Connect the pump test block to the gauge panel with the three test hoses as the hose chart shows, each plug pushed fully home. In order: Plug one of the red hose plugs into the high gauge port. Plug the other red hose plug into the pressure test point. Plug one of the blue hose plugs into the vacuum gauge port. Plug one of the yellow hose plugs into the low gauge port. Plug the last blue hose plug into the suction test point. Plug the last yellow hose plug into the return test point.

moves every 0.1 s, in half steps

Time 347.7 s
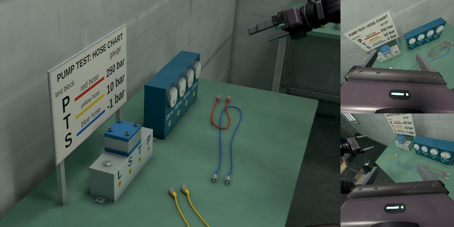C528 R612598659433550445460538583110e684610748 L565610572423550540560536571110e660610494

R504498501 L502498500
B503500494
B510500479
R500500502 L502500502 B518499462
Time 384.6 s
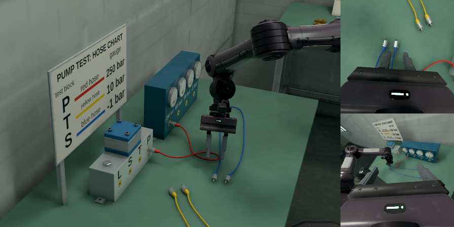C528 R610598676425550456474538589110e695610753 L543713572492586450402501517035e570607554

L502540458500500502500
L500548458
L500542470
L500528484
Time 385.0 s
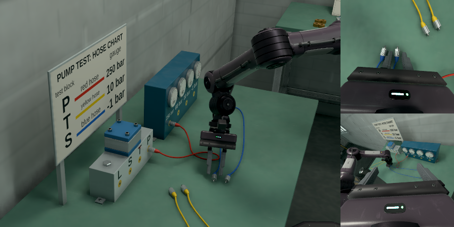C528 R610598675425550456474538589110e695610753 L543722565491586450402500517027e571611551

L501514494
hold
L502498500
L502498500500502500474
hold
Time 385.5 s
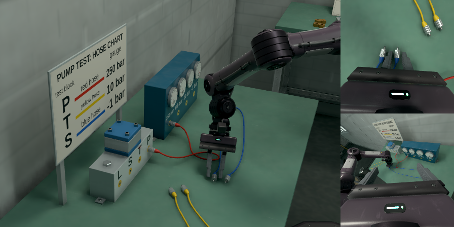C528 R610598676425550456474538589110e695610753 L543723564491586450402500518027e571612551

L502498500500500500500
hold
hold
hold
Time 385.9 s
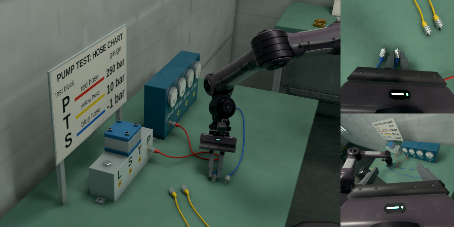C528 R610598676425550456474538589110e695610753 L543723564491586450402500518014e571612551

hold
hold
L502478500
L502456502
L504436517500508500500
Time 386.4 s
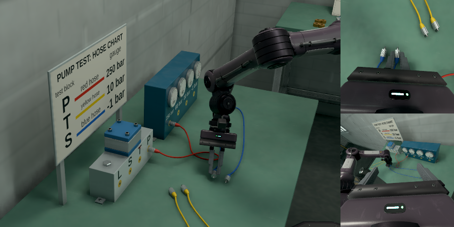C528 R610598676425550456474538589110e695610753 L543719565491586451402500518014e572610549

L505428537500516500500e499466504
L507446568498528500500
L508474592498538500500
L508492606500544500500e476482573
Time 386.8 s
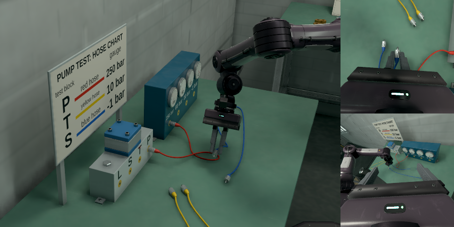C528 R610598676425550456474538589110e695610753 L544708579481586453407500538014e570605554

L508498606500544500500e478476586
L510498606500544500500e483488584
L512498607500544500500e488500573
L510498606502544500500e493502570
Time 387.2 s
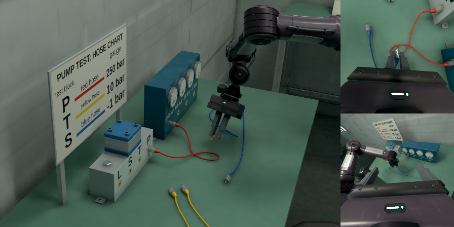C528 R610598676425550456474538589110e695610753 L545708600468586461423500564014e566602572

L510500604502544500500e497500570
L510500606502544500500e501498571
L510500608502544500500e505500571
L510498608500546500500
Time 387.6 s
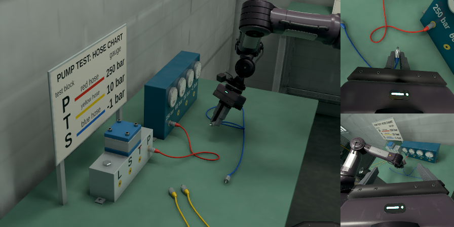C528 R610598676425550456474538589110e695610753 L547708626456586476452500588014e567602588

L512498607500546500500
L512500607502544500500
L514498607502544500500
L512498607502544500500
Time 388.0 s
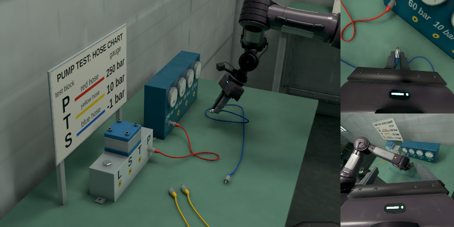C528 R610598676425550456474538589110e695610753 L550708651450586492485500599014e569603600

L512498605502544500500
L514498607502544500500
L514500607500544500500
L509504600500542500500
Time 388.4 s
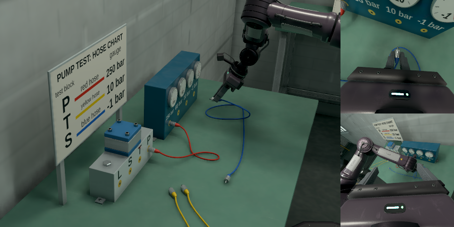C528 R610598676425550456474538589110e695610753 L553708675451586509518500598014e573604611

L502512587502536500500
L488522557502524500500
L478526527
L478520511
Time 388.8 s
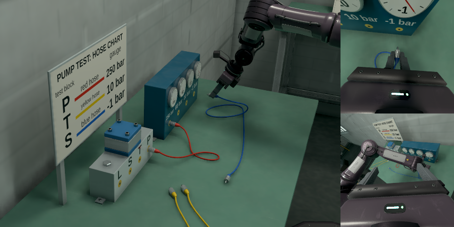C528 R610598676425550456474538589110e695610753 L551713689453586518536500593014e576608617

L479508503502500500500
L484502502
L486498502
L492498501
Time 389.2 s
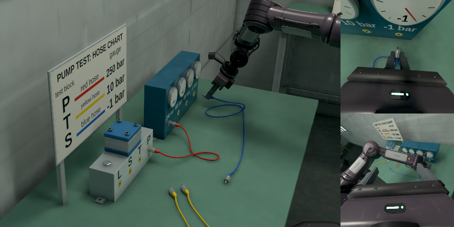C528 R610598676425550456474538589110e695610753 L547714691453586519537500593014e576609617

hold
hold
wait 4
L501496496
hold
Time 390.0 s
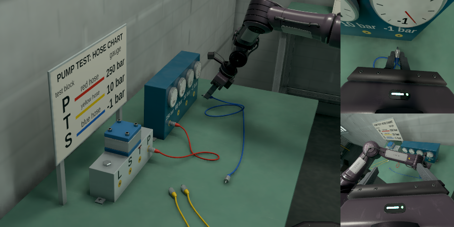C528 R610598676425550456474538589110e695610753 L546714691453586519536500593015e576609617

L501498496
hold
hold
L490500503
L477500509498502500500
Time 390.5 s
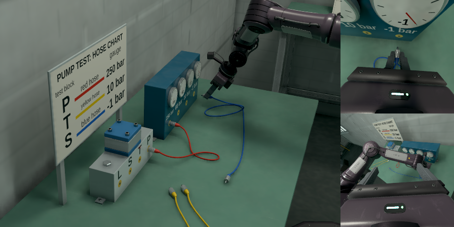C528 R610598676425550456474538589110e695610753 L545714691453586519536500593015e576610617

L475498509
L477498507
L481498506
L488498502
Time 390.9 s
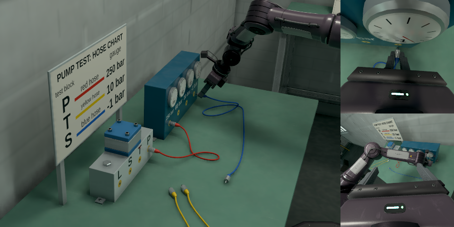C528 R610598676425550456474538589110e695610753 L540714693453587518537501593015e577611619

L490498501
L490498503
L486498502
L481498504502500500500e500516498
